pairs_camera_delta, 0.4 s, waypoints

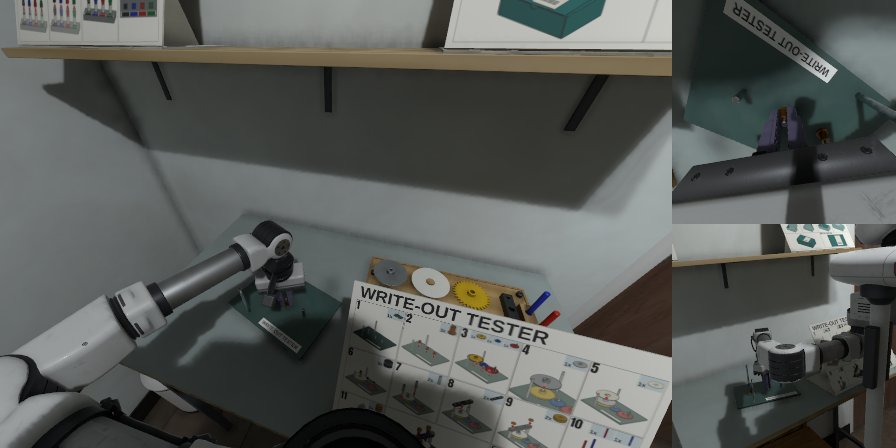R -133 206 617, 0 77 63, -98 11 -14, 11. Base. Camera 1474, 0 -78 -63

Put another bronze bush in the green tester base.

position x=+0 y=+0 z=+0 rotation rx=+0.0 ry=+0.3 rz=-0.4 grip=+11 | base forward=+0 left=+0 turn_left=+0.0
